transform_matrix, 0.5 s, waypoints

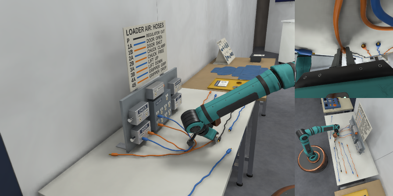R 530 220 23, -11 -70 -70, 99 -15 0, 13. Camera 63 1135 650, 66 -66 -36, -73 -68 -8
matrix: 0.103 0.989 -0.109 0.530 0.696 -0.150 -0.702 0.220 -0.710 -0.004 -0.704 0.023; gripper: 0.013

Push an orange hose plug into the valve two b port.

matrix: -0.311 0.899 0.309 0.391 0.634 0.438 -0.637 0.277 -0.708 -0.002 -0.706 0.161; gripper: 0.000
